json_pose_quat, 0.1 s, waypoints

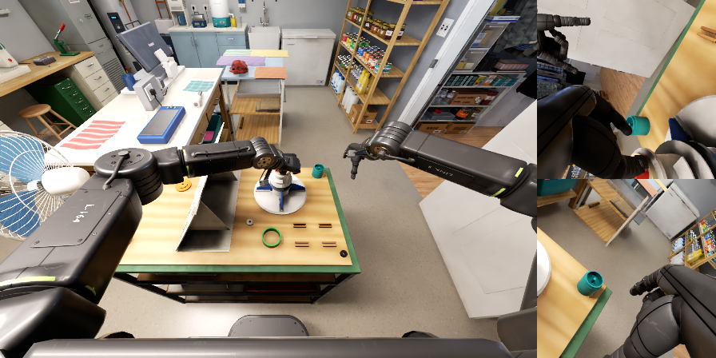R 575 -280 232, 0 0 -100, 100 0 0, 61, tips 13 -11 103, 12 89 104, 6 37 62, -8 34 56, -18 32 50. L 590 -79 180, 46 -2 -89, -3 100 -4, 15, tips 13 -20 105, 13 -59 105, 5 -37 62, -9 -34 56, -18 -33 50. Base. Head 0 49. Camera 133 -2 667, 66 0 -75, 0 -100 0
{"right": {"position": [0.575, -0.280, 0.232], "rotation": [0.000, -0.707, -0.707, 0.001], "gripper": 0.061, "thumb": [0.013, -0.011, 0.103], "index": [0.012, 0.089, 0.104], "middle": [0.006, 0.037, 0.062], "ring": [-0.008, 0.034, 0.056], "little": [-0.018, 0.032, 0.050]}, "left": {"position": [0.590, -0.079, 0.180], "rotation": [0.235, -0.019, 0.972, -0.017], "gripper": 0.015, "thumb": [0.013, -0.020, 0.105], "index": [0.013, -0.059, 0.105], "middle": [0.005, -0.037, 0.062], "ring": [-0.009, -0.034, 0.056], "little": [-0.018, -0.033, 0.050]}, "base": [0.000, 0.000, 0.000], "head": [-0.002, 0.848]}

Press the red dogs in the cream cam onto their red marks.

{"right": {"position": [0.575, -0.279, 0.232], "rotation": [-0.002, -0.707, -0.707, 0.002], "thumb": [0.012, -0.010, 0.103], "index": [0.012, 0.088, 0.104], "ring": [-0.008, 0.034, 0.055], "little": [-0.018, 0.032, 0.049]}, "left": {"position": [0.592, -0.085, 0.180], "rotation": [0.235, -0.024, 0.971, -0.017], "gripper": 0.014, "index": [0.012, -0.060, 0.105], "middle": [0.006, -0.035, 0.061], "ring": [-0.009, -0.034, 0.055], "little": [-0.018, -0.032, 0.049]}, "head": [0.000, 0.848]}
